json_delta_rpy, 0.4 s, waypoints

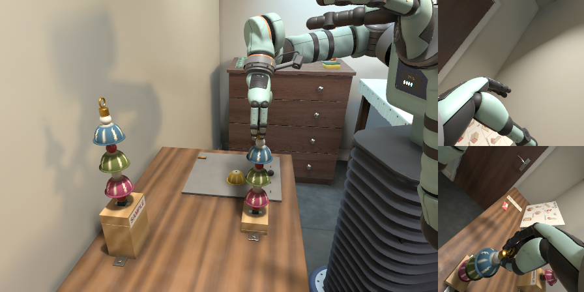R 525 71 241, 0 -1 -100, 40 92 -1, 7, tips 12 30 104, 20 52 105, 5 46 104. L 545 314 475, 94 -35 1, -33 -88 -34, 81, tips 13 10 103, 18 -89 104, 3 -90 105. Base. Camera 690 601 483, -13 -88 -45, -99 16 -1

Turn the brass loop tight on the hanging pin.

{"right": {"position": {"x": -1.7, "y": 1.5, "z": 0.4}, "rotation": {"roll": 0.2, "pitch": 0.3, "yaw": -45.3}, "grip": 0.00, "thumb": {"thumb_x": 2.4, "thumb_y": 8.9, "thumb_z": -2.8}, "index": {"index_x": -1.1, "index_y": -7.8, "index_z": -1.9}, "middle": {"middle_x": 0.4, "middle_y": -3.0, "middle_z": -0.7}}, "left": {"position": {"x": 0.2, "y": 1.1, "z": -0.5}, "rotation": {"roll": -0.4, "pitch": -0.2, "yaw": -0.4}, "thumb": {"thumb_x": 0.0, "thumb_y": -0.1, "thumb_z": 0.0}, "middle": {"middle_x": 0.0, "middle_y": 0.1, "middle_z": 0.0}}, "base": {"forward": 0.2, "left": 0.4, "turn_left": 0.0}}
